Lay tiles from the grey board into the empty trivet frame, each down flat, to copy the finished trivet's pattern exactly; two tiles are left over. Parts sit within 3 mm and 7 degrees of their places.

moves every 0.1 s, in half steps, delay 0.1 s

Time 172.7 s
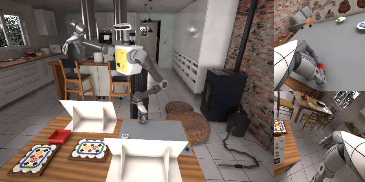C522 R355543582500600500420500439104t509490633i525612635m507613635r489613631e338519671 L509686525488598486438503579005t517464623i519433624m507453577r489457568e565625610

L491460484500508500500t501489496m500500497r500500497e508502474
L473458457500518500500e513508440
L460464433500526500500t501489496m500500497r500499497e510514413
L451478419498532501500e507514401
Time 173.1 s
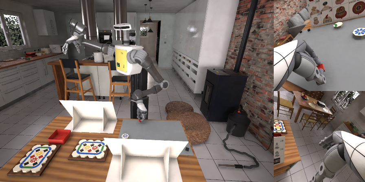C522 R355543582500600500420500439104t509490633i525612635m507613635r489613631e338519671 L504678519487598487445503584005t517464623i518433624m507453573r489457565e566626599

L447490414499536503500t501489496m500500497r500499497e506510393
L446494412499538503500e503502392
L446494412499536503500t501489496m500499497r500499498e499496393
L445496415499536503500e495492393
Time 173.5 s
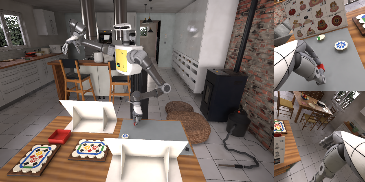C522 R355543582500600500420500439104t509490633i525612635m507613635r489613631e338519671 L493676501483598491469504595005t517464623i518433624m507453570r489455562e567627576

L443498416499536503500e491488395
L442498416499536503500t501489496m500499499r500498499e487484396
L438496418499536503500e482480399
L432496420500536504500e476478399
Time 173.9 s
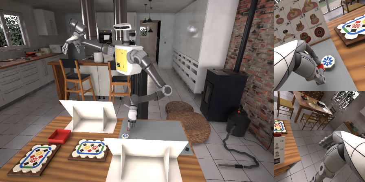C522 R355543582500600500420500439104t509490633i525612635m507613635r489613631e338519671 L480676482481598496495503600005t517464623i518433624m507452568r489454560e564624554

L430498426500536504500e468476403
L428498431499536503500e461476406
L422496436499536503500e452476410
L415496441500536504500e444474413
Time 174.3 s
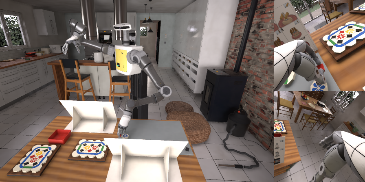C522 R355543582500600500420500439104t509490633i525612635m507613635r489613631e338519671 L464676467479598502522503597006t517464623i518433624m507451568r489453560e555619533

L411496447500536504500
L408496455501536502500
L406498465501536502500
L405500472500536504500
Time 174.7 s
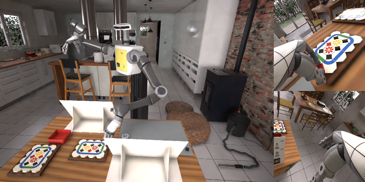C522 R355543582500600500420500439104t509490633i525612635m507613635r489613631e338519671 L444676456479597508547503588006t517464623i518433624m507451568r489453560e541613517

L409502481500532504500
L421504489501526502500
L439510496501520502500
L461516500501514502500
